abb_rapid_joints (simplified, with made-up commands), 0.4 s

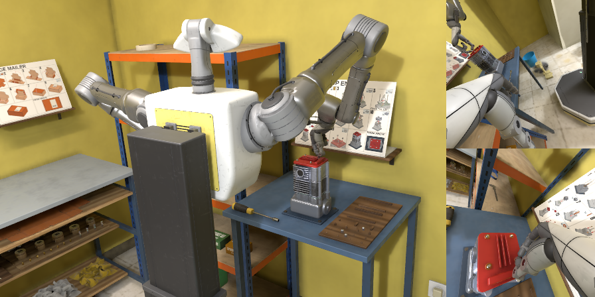R joints 116 40 -145 105 -6 -3 132, 617 -68 243, -4 -9 -99, 68 72 -10, 0, tips 18 40 123, 19 60 124, 7 48 73, -11 45 64. L joints 17 102 -67 141 81 -16 -36, 311 360 116, 0 0 -100, -30 95 0, 74, tips 9 10 133, 16 -112 134, 6 -47 81, -11 -43 72. Torso joints 875. Base. Camera -826 -789 817, 73 61 -31, 62 -78 -8
T_ROB_R: MoveAbsJ [116.3,40.1,-145.4,104.7,-6.3,-2.8,132.4], v10, fine, tool0;
T_ROB_R: g_MoveTo 0.0;
T_ROB_R: Set_thumb [17.8,39.8,123.1];
T_ROB_R: Set_index [19.5,59.9,123.6];
T_ROB_R: Set_middle [7.0,47.9,72.9];
T_ROB_R: Set_ring [-11.2,45.0,64.4];
T_ROB_L: MoveAbsJ [16.6,101.8,-66.7,140.9,80.6,-15.9,-35.9], v10, fine, tool0;
T_ROB_L: g_MoveTo 73.6;
T_ROB_L: Set_thumb [8.7,10.2,133.0];
T_ROB_L: Set_index [16.4,-112.5,134.2];
T_ROB_L: Set_middle [6.2,-46.8,80.7];
T_ROB_L: Set_ring [-10.7,-43.4,71.9];
Set_torso [875.2];
Set_base [0.0,0.0,0.0];

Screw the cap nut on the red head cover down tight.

T_ROB_R: MoveAbsJ [119.5,33.4,-141.4,118.5,40.2,-37.6,128.4], v150, fine, tool0;
T_ROB_R: Set_thumb [19.8,54.0,117.3];
T_ROB_R: Set_index [21.2,51.0,119.6];
T_ROB_R: Set_middle [7.1,48.7,68.9];
T_ROB_R: Set_ring [-11.2,46.2,61.5];
T_ROB_L: MoveAbsJ [16.8,101.8,-66.6,140.9,81.3,-16.0,-36.4], v10, fine, tool0;
T_ROB_L: g_MoveTo 73.9;
T_ROB_L: Set_thumb [8.8,10.4,133.3];
T_ROB_L: Set_index [16.6,-112.6,134.2];
T_ROB_L: Set_ring [-10.7,-43.4,71.8];
Set_torso [874.1];
Set_base [0.0,0.1,0.0];
